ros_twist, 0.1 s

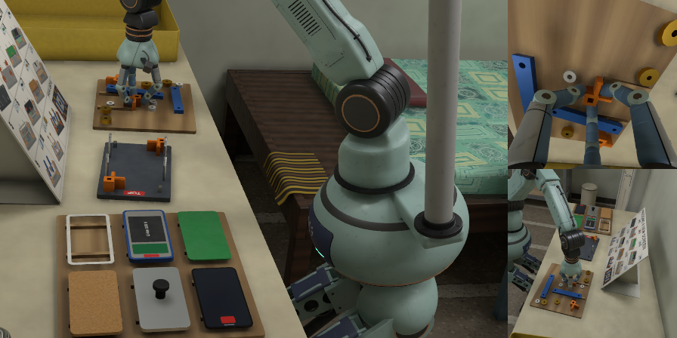R 381 -384 28, 0 -1 -100, 93 -37 0, 21, tips 0 -18 146, 17 9 146, -16 9 146. Base. Camera 607 1414 837, -25 -85 -47, -97 23 11

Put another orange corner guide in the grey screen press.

twist: {linear: {x: 0.000, y: 0.000, z: 0.029}, angular: {x: 0.00, y: 0.00, z: 0.00}}
gripper: {position: 0.006}
thumb: {thumb_x: 0.000, thumb_y: 0.000, thumb_z: 0.000}
index: {index_x: 0.000, index_y: 0.000, index_z: 0.000}
middle: {middle_x: 0.000, middle_y: 0.000, middle_z: 0.000}
cmd_vel: {linear: {x: 0.000, y: 0.000}, angular: {z: 0.00}}
